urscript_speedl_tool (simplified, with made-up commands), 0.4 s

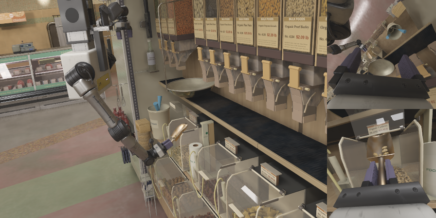R -45 825 1761, 87 -40 30, 33 1 -94, 21. L -294 163 2188, 0 100 0, 63 0 78, 94. Base. Camera 995, -3 32 95, 99 10 0

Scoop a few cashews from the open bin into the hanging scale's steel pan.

right: speedl(in_tool([0.119, 0.014, -0.041, 0.15, -0.48, 0.04]), a=5)
right: rq_move(254)
left: speedl(in_tool([0.000, 0.000, 0.000, 0.00, 0.00, 0.00]), a=5)
left: rq_move(0)
set_base([0.000, 0.001, 0.000])
